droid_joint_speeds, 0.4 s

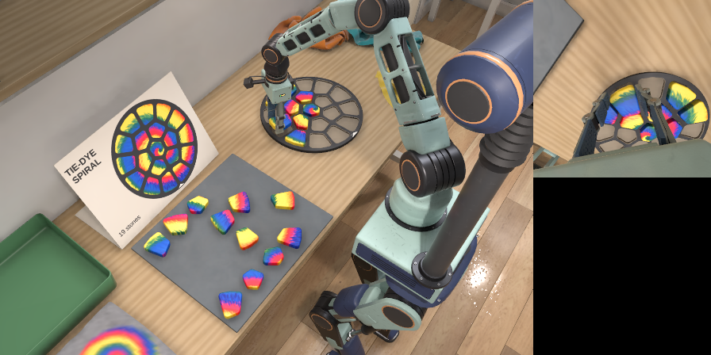R joints 32 48 26 94 -28 45 -52, 551 -125 61, 0 0 -100, 86 -52 0, 56. Torso joints 376. Base. Camera -95 760 1224, 36 -47 -80, -79 -61 0

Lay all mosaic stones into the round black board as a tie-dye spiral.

[-0.02, 0.06, -0.04, 0.02, -0.03, -0.08, 0.02, 0.61, 0.000, 0.000, 0.000, 0.000]
